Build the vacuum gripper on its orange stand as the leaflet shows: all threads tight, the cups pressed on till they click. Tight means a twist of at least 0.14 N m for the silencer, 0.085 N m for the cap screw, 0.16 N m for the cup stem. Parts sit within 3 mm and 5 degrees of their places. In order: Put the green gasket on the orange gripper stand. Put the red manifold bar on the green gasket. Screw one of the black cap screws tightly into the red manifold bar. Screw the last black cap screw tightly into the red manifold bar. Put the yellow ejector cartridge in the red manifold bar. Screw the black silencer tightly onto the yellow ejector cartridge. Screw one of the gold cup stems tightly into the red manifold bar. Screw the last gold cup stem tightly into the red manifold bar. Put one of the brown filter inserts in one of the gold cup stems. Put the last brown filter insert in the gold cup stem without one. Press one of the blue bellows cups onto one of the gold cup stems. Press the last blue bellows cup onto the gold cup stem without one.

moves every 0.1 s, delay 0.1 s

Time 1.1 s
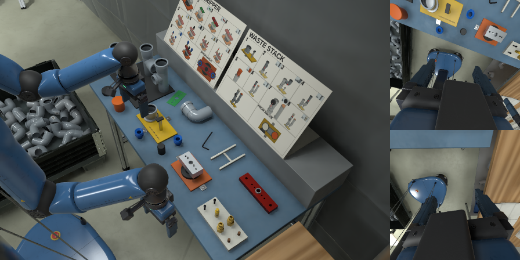C549 R476743367500600500569500428094e399709367 L449725466500600500569500428094e372689454

hold
B501499500
B505495500
R500500500 L500500500 B511490500
B517486500
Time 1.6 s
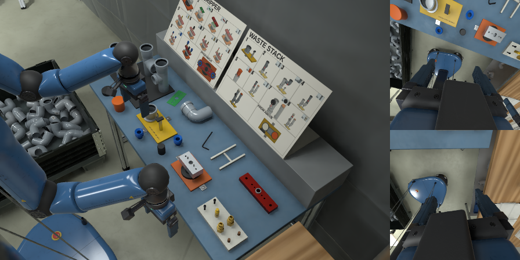C549 R478743367501600500569500428094e403709367 L451725466501600500569500428094e376689454

B521482500
B525478500
B529475500
B532473500
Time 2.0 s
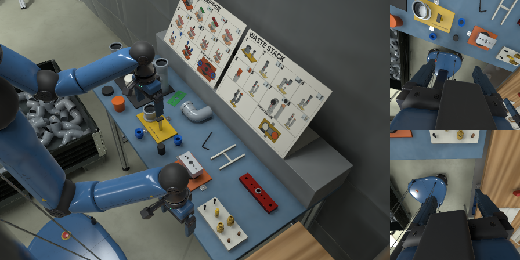C549 R491743368500600500569500428094e412709368 L464725467500600500569500428094e385689454

B533471500
B534469500
B535469500
B535469499
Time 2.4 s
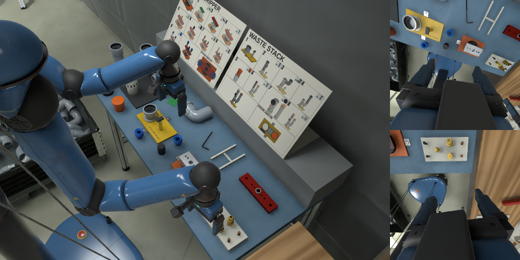C549 R510743369500600500569500428094e432709369 L483725467500600500569500428094e405689455

B534471499
B532472500
B529475500
B525478500
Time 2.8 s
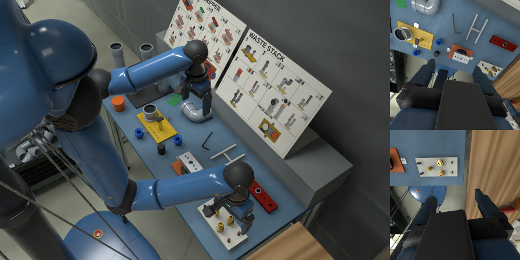C549 R530743369500600500569500428094e452709370 L504726468500600500569500428094e425689456

B520482500
B516486500
B511490500
B506495500
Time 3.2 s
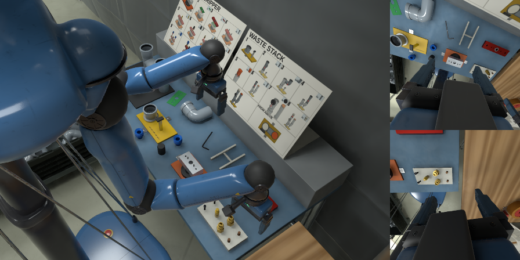C549 R542743370500600500569500428094e464709370 L515726469500600500569500428094e437688457

hold
hold
hold
hold
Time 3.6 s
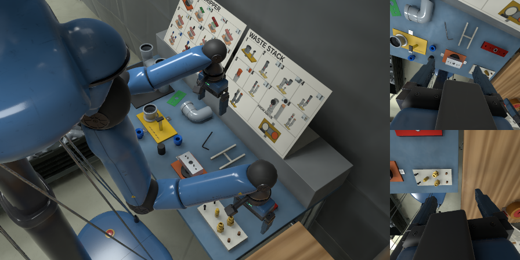C549 R542743370500600500569500428094e466709370 L515725469500600500569500428094e439689457

hold
hold
R500502500 L501502500
R499506500e500506500 L499506500e500506500
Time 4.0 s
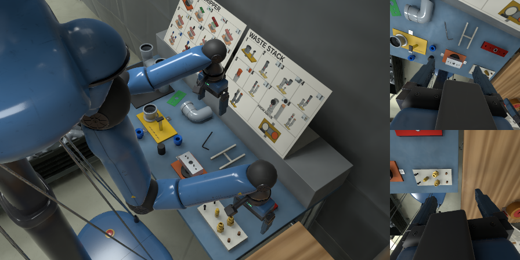C549 R542744370500600500569500428094e466709370 L516726469500600500569500428094e439689457

R499512500e501514500 L498512500e500514500
R499518500e501520500 L499518500e500520500
R500523500e499521500 L501523500e500521500
R501526500e498521500 L501526500e499521500
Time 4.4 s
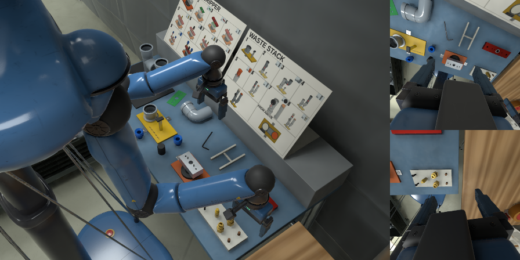C549 R542750370500600500569500428094e466714370 L515732469500600500569500428094e439694457

R501524500e499520500 L500524500e499521500
R500520500e500520500 L500520500e500520500
R499519500e500520500 L500518500e500520500
R499519500e500520500 L499519500e500520500
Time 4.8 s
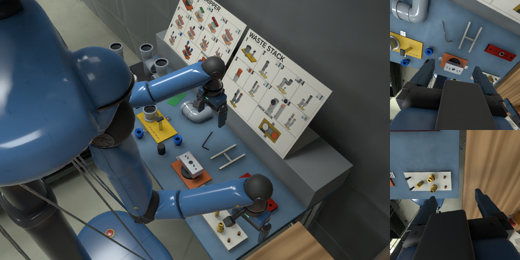C549 R542762370500600500569500428094e465726370 L515744469500600500569500428094e439705457

R500519500e500520500 L500519500e500520500
R500518500e500520500 L500518500e500520500
R500519500e500520500 L500519500e500520500
R500520500e500520500 L500520500e500520500
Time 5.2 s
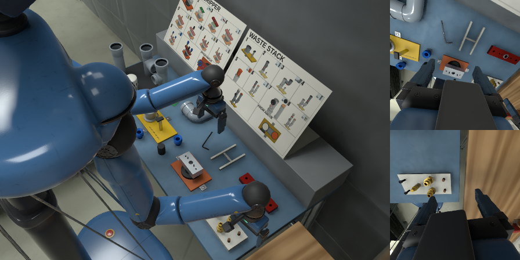C549 R542769370500600500569500428094e465732370 L515751469500600500569500428094e439712457

R500520500e500520500 L500520500e500520500
R500517500e501520500 L500517500e501520500
R500512500e502520500 L500512500e501519500
R500506500 L500506500
